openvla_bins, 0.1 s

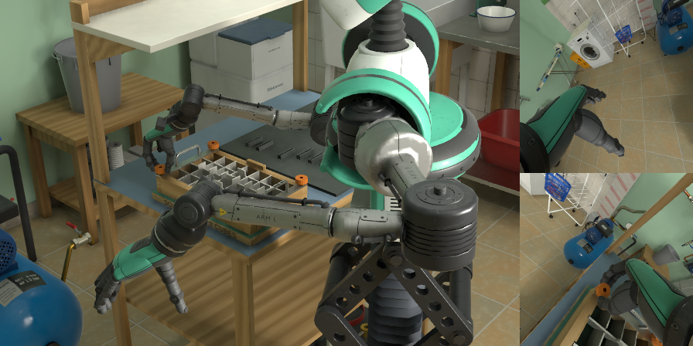R -248 -16 2059, 3 89 46, -84 -22 49, 22, tips 14 28 124, 24 65 125, 6 65 125, -10 40 60, -21 39 54. L -178 200 1270, 3 88 47, 98 8 -20, 96, tips 15 12 123, 21 -106 124, 4 -106 125, -13 -107 122, -28 -104 102. Base. Camera 1833, -3 -88 -47

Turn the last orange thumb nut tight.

128 128 128 129 168 149 19 128 127 128 128 128 128 128 128 128 128 128 127 128 128 128 128 128 128 128 128 128 255 128 128 128 128 128 128 128 128 128 128 128 128 128 128 128 128 128 128
